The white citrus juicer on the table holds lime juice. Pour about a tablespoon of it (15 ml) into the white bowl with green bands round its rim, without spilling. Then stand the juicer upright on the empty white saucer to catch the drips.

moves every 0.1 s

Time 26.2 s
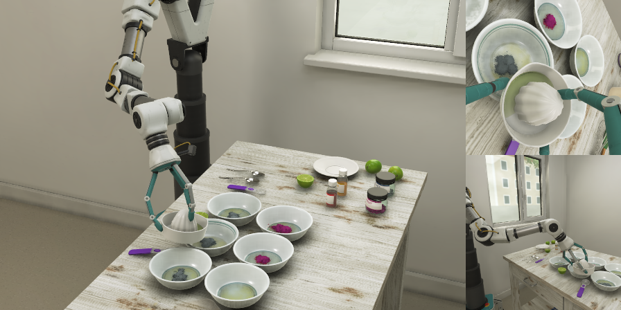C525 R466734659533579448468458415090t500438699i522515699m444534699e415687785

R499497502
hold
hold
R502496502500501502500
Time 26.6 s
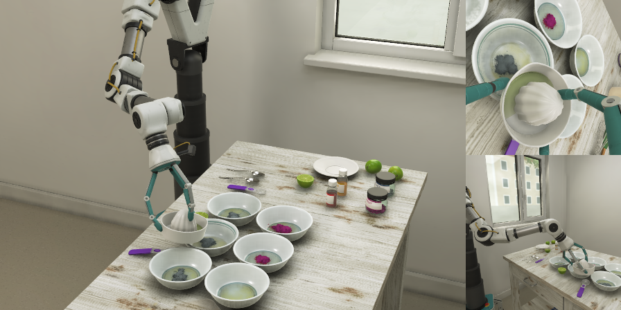C525 R466734659533579448468458415090t500438699i522515699m444534699e414687785

R505496501499502505500
R507495502497502509500
R507496503495501512500
R506495504493500515500
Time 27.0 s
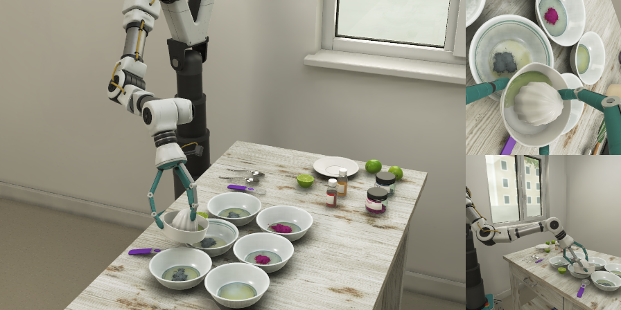C525 R467733659523580445471452417090t500438699i522515699m444534699e417687784

R507495505492500516500
R508495506491500518500
R509496506491500518500
R509497506490500519500m553470490
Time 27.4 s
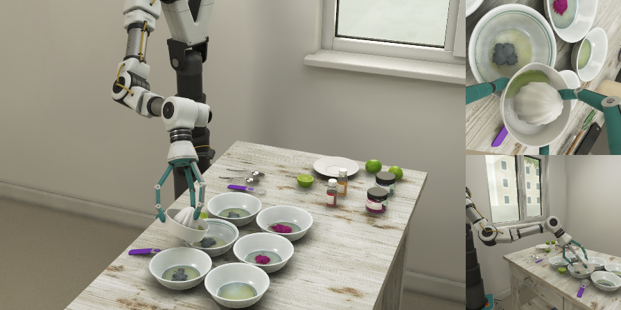C525 R469732660507578438483439422090t500438699i522515699m444534699e420688785

R509499506491500519500
R509501507491500518500
R509500506492500516500
R508500506493500513500
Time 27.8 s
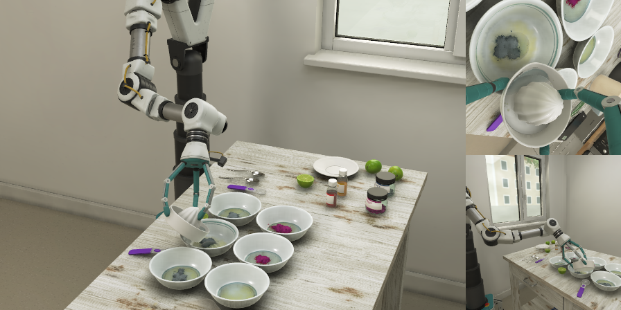C525 R471733661491571430496430429090t500438699i522515699m444534699e424690786

R507499505494500511500
R505499504495500509500
R504499504496500508500
R504499504496500507500
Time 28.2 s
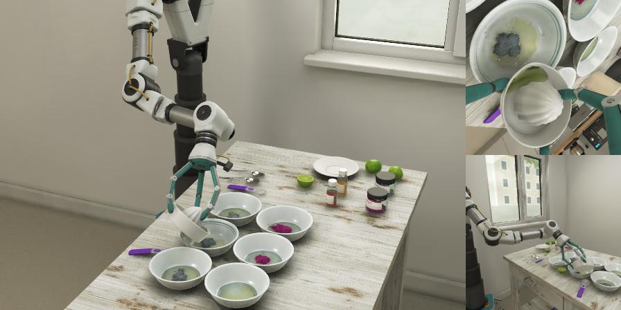C525 R472733661484566427504426433090t500438699i522515699m444534699e428691787

R504499504496500507500
R504499504497500507500
R504499504497500507500
R504497504497500507500
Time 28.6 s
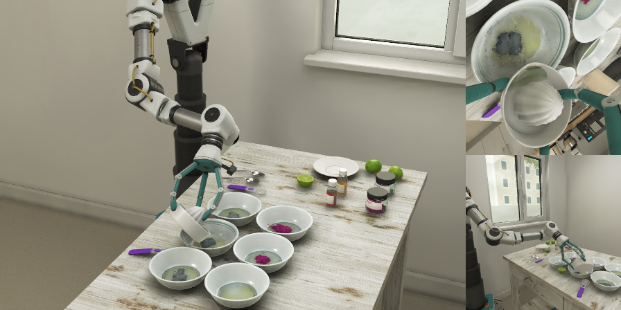C525 R473733662479562424510424435090t500438699i522515699m444534699e430691787

R504497504497500506500
R503497503497500505500
hold
hold
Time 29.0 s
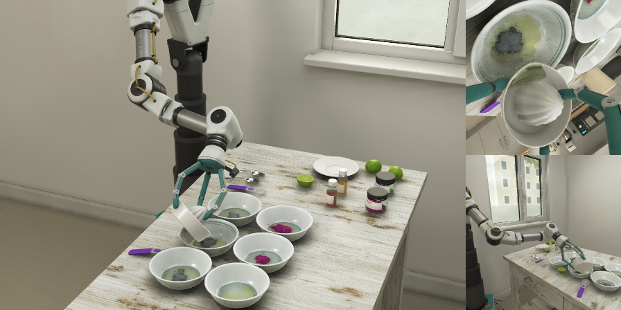C525 R474733662475558423514423437090t500438699i522515699m444534699e432691787

hold
hold
hold
hold
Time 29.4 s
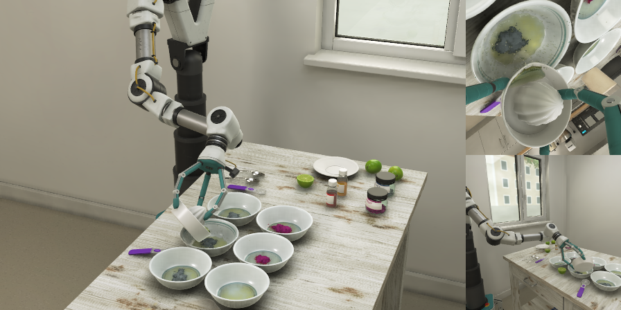C525 R474733662475558423514423438090t500438699i522515699m444534699e432691787

hold
hold
hold
hold
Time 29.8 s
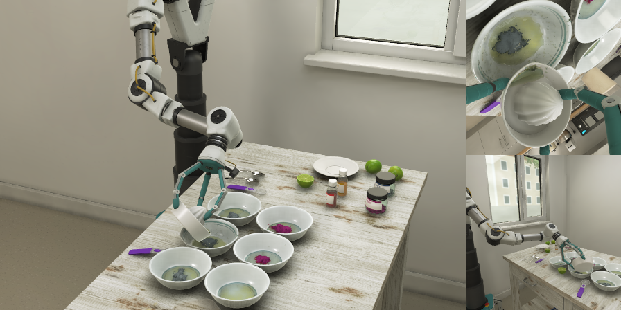C525 R474733662475558423514423438090t500438699i522515699m444534699e432691787

hold
R499498502501500499500
R498498501501500497500t500543494i453471476m554467489
R495497500503500493500
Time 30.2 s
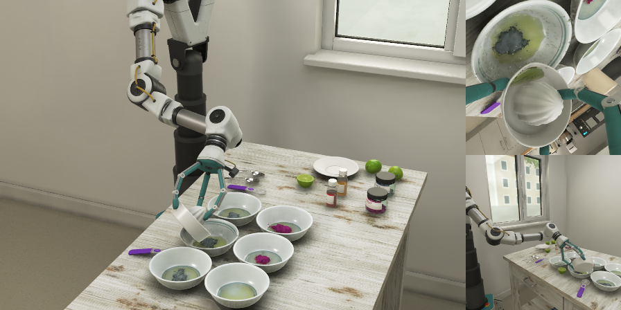C525 R474733662476559423513424437090t500438699i522515699m444534699e432691787

R493496499505500489500
R491495498507500486500
R490494497507500484500
R490494497508500483500
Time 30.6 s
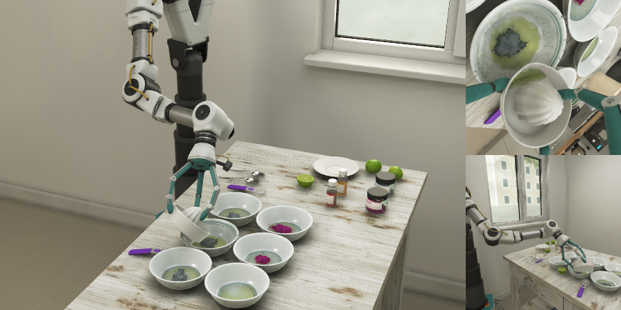C525 R472733661485567428502427432090t500438698i522515699m444534699e428691787

R491494498508500482500
R495494499508500482500
R498493501508500482500
R502494503508500483500
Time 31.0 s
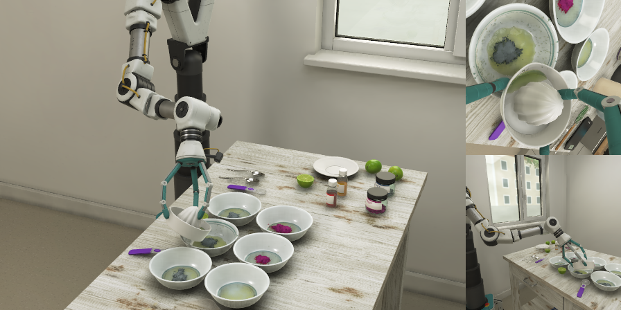C525 R471732661502576435486436424090t500438698i522515699m444534699e423690786

R504495504508500483500e493495496
R507497505508500483500
R507497505508500484500
R508498506507500484500
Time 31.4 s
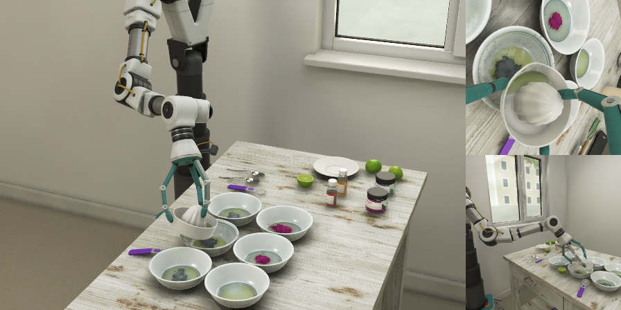C525 R474732662518580443474447419090t500438698i522515699m444534699e421689786

R507498506507500485500
R506498505506500486500
R505498504506500488500
R504499503505500489500
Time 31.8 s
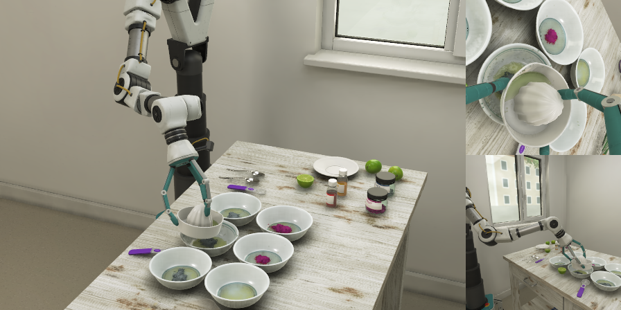C525 R477733664531580449467458415090t500438698i522515699m444534699e421689786

R502499503504500490500
R501499503504500492500
R500499503503500493500
R500498502502500495500
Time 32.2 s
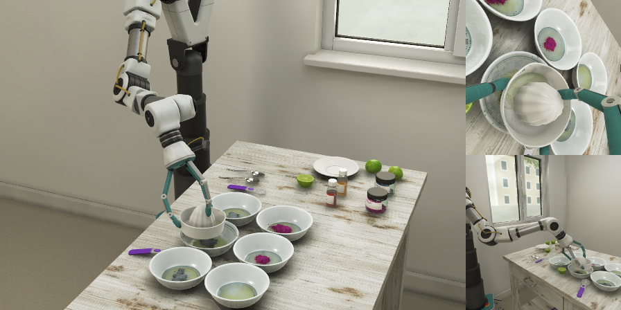C525 R478733664538579452463466414090t500438698i522515699m444534699e421689786

R500498501502500496500
R500498502501500497500
hold
R499498502500500499500
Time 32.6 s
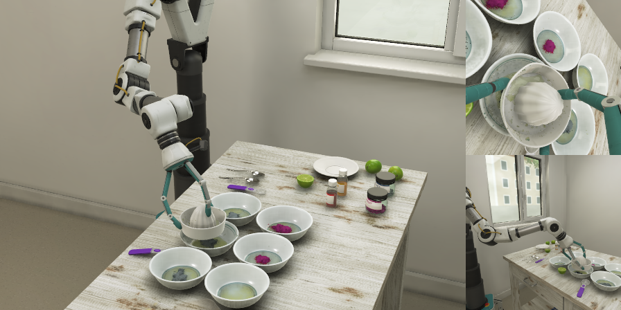C525 R478733664541578453462468413090t500438698i522515699m444534699e420689786

hold
hold
R500497502
hold
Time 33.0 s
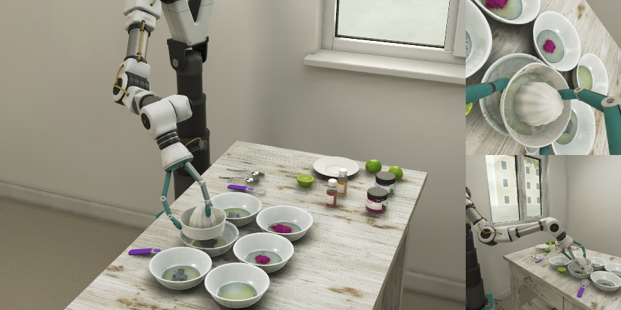C525 R478733664541578453462468413090t500438698i522515699m444534699e420689786

hold
hold
hold
hold
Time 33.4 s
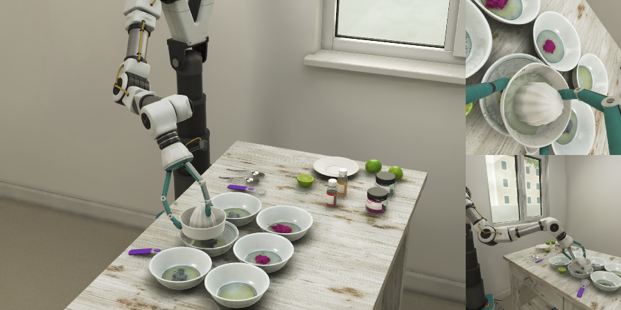C525 R478733664541578453462468413090t500438698i522515699m444534699e420689786

hold
hold
hold
hold
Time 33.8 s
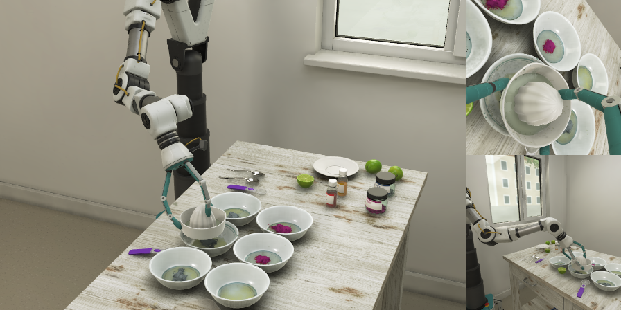C525 R478733664541578453462468413090t500438698i522515699m444534699e420689786

hold
hold
hold
hold
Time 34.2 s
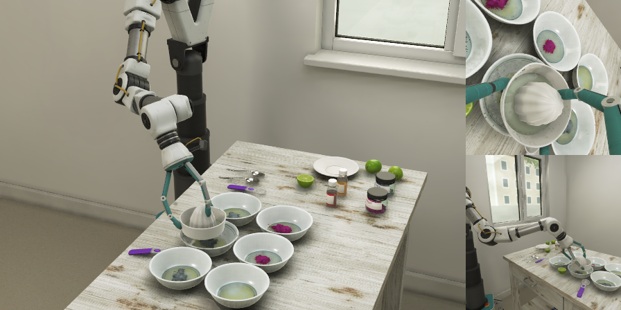C525 R478733664541578453462468413090t500438698i522515699m444534699e420689786

hold
hold
hold
hold
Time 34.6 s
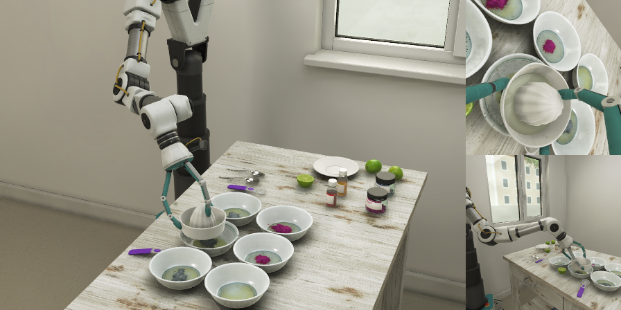C525 R478733664541578453462468413090t500438698i522515699m444534699e420689786

hold
hold
hold
hold
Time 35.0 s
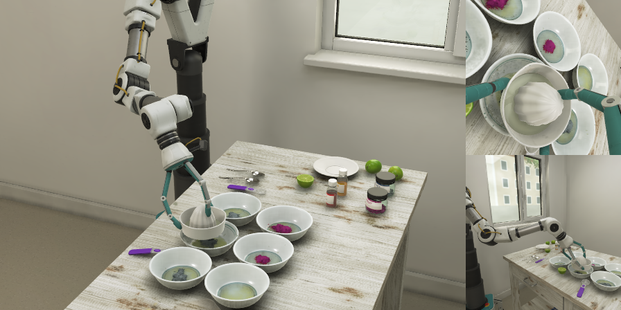C525 R478733664541578453462468413090t500438698i522515699m444534699e420689786

hold
hold
hold
hold
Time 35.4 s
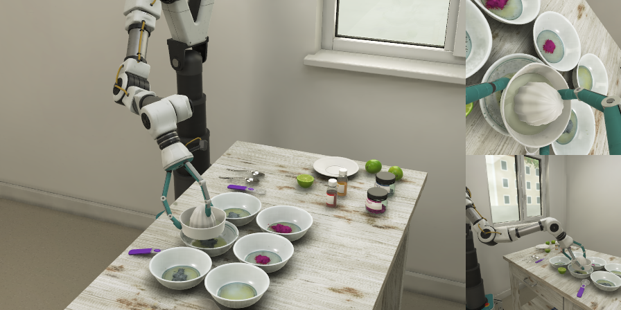C525 R478733664541578453462468413090t500438698i522515699m444534699e420689786

hold
hold
hold
hold
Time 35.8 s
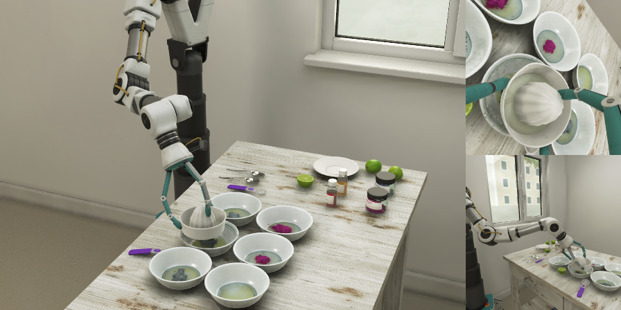C525 R478733664541578453462468413090t500438698i522515699m444534699e420689786

hold
hold
hold
hold
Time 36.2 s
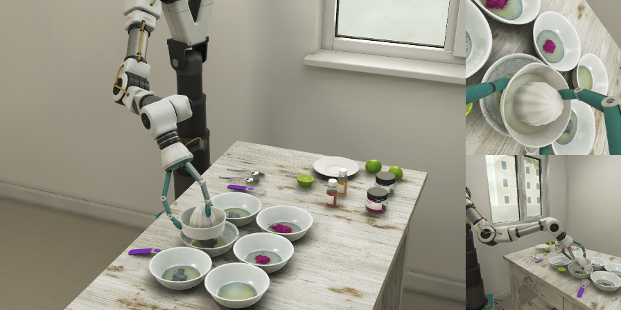C525 R478733664541578453462468413090t500438698i522515699m444534699e420689786

hold
R501497503499499502500
R502497503498499504500
R504497504497499506500
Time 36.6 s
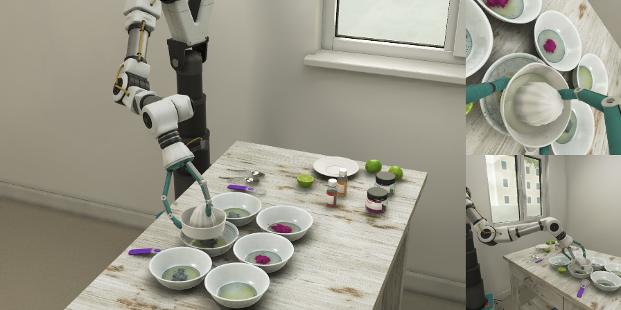C525 R478733664539579453463466413090t500438698i522515699m444534699e420689786

R504497504496500507500i453470476m555468490
R504498504496500507500
R503498504497500506500
R503498503498500505500
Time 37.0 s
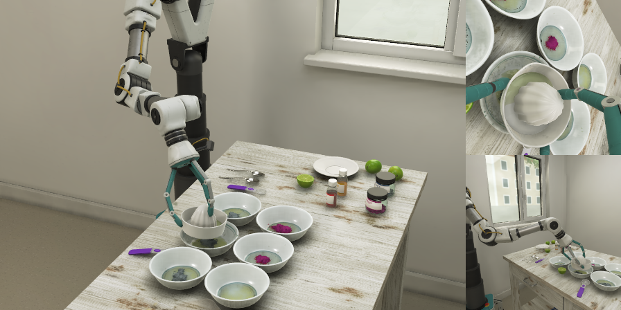C525 R479733665533580450466460415090t500438698i522515700m444535699e421690786

hold
R501497502499500501500
hold
hold
